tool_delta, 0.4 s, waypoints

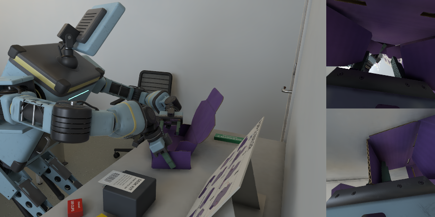R 51 489 904, 53 85 -2, 4 0 100, 8. L 43 445 1117, -10 33 -94, 99 -2 -11, 63. Base. Camera 510, 1 29 96, 100 -4 0

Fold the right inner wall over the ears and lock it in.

R513502521500498500505 L504501501500500500500 B500500500
